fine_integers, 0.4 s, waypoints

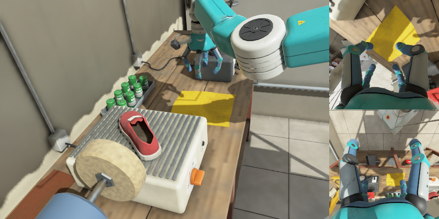R 352 50 1158, 0 0 -100, 0 100 0, 126, tips 0 -73 123, 72 0 123, 0 72 123, -72 0 123. L 524 471 1003, 1 2 -100, 70 72 2, 67, tips 0 41 123, 39 0 123, 0 -39 123, -39 0 123. Camera -120 839 1394, 77 -27 -58, -41 -90 -12
35168,4971,115758,-9,-31408,-3,12610,0,-7254,12322,7235,0,12329,0,7235,12329,-7235,0,12329,52385,47077,100342,11766,29059,381,6657,0,4084,12292,3937,0,12323,0,-3913,12343,-3950,0,12331

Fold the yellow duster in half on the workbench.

35140,4985,115769,-13,-31415,-8,12610,0,-7253,12323,7235,0,12329,0,7235,12329,-7235,0,12329,54404,42545,92779,11647,29159,130,7010,0,4161,12307,4129,0,12344,0,-4120,12362,-4146,0,12351
